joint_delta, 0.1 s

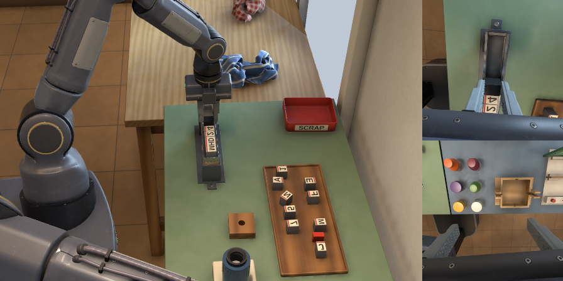R joints 29 2 2 86 -18 83 -26, 347 -459 1127, 0 0 -100, 0 -100 0, 110. L joints 4 29 -25 102 -9 43 66, 424 385 895, 0 0 -100, 100 -8 0, 25. Torso joints 521. Base. Camera 271 -749 1912, 10 71 -69, 99 -14 0

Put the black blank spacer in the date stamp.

R500500500501500499500500 L508513506506500481502495 B500500500
